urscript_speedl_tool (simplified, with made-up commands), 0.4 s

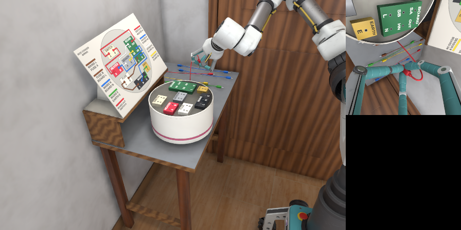R 80 553 1066, -27 70 66, -38 -71 59, 5, tips 0 -6 197, 9 4 198, -10 4 198. Base. Camera 1553, -4 61 79, 100 7 0

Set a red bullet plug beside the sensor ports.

speedl(in_tool([0.201, -0.044, -0.060, -0.15, 0.05, 0.10]), a=5)
rq_move(241)
set_thumb([0.000, -0.003, 0.002])
set_index([-0.003, 0.001, -0.002])
set_middle([0.000, 0.000, 0.000])
set_base([0.000, 0.000, 0.000])
